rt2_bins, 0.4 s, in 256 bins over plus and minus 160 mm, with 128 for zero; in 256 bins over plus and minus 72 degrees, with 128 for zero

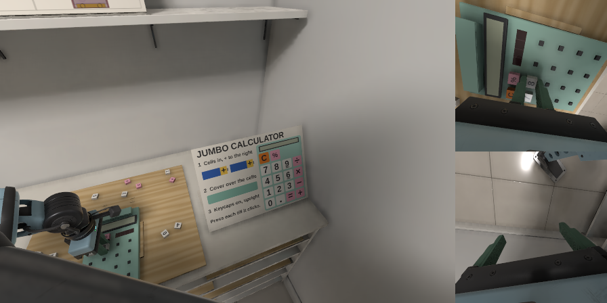R 40 -338 445, 1 0 -100, 62 79 0, 110. L 262 446 840, 1 0 -100, -85 -53 -1, 19. Base. Head 12 41. Camera 113 18 1438, 74 16 -66, 21 -98 0

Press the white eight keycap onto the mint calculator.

0 128 128 128 128 128 128 0 128 128 128 128 128 128 175 128 128 128 128 128
